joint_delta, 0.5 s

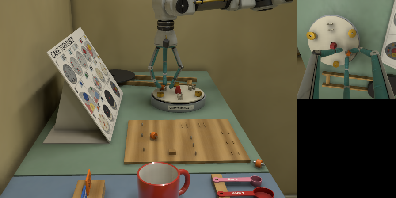R joints 35 74 -36 87 77 -88 60, 482 -631 62, 0 0 -100, 59 -81 0, 32, tips 0 -23 200, 18 12 199, -19 12 199. Torso joints 409. Base. Camera 1000 473 459, -35 -87 -35, -92 38 -1

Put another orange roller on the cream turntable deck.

R511505506506506483502501t500500500i501499500m500500500 B500500500
